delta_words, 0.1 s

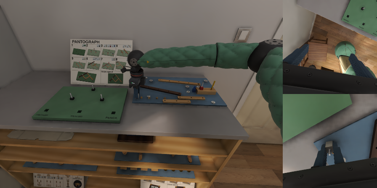R -23 433 624, 0 100 0, 30 0 95, 17. L -590 -19 335, 0 100 0, 99 0 11, 110. Base. Head -6 34. Camera 466, 0 57 82, 100 0 0

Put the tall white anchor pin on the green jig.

R up 1 tipaway 0 close 17 L right 0 B500500500
